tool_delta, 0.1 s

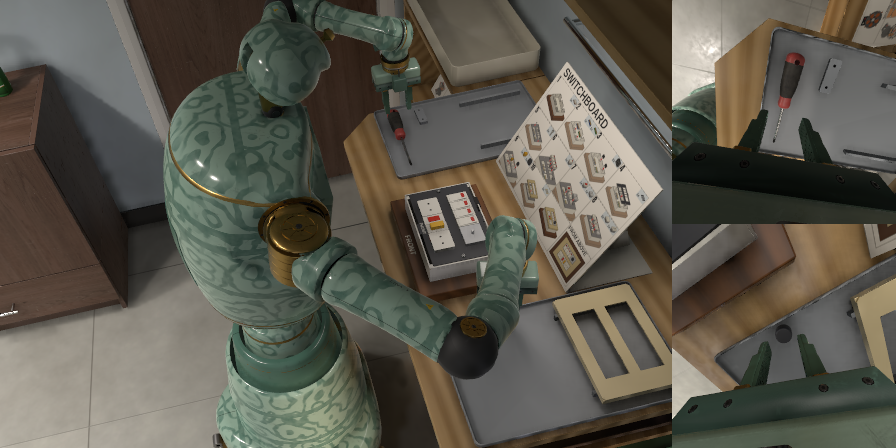R 204 1184 818, 0 100 0, 100 0 -9, 38. L 31 1132 1411, 0 100 0, 98 0 19, 44. Base. Camera 1242, -8 74 67, 99 11 0

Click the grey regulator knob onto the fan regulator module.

R500500524500499499500 L500500500 B500500500
